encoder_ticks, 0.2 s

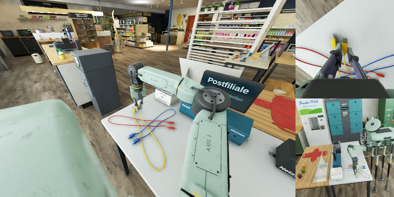R joints -13 108 -88 84 -72 93 -141, 531 473 44, 0 0 -100, 86 -51 1, 15. Torso joints 579. Base. Camera 217 63 475, 57 59 -58, 72 -69 0
1895,3277,1041,3009,1224,3110,445,15,579,0,0,2048

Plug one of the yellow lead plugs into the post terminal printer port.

1941,3323,1073,3054,1272,3127,626,6,579,0,0,2048
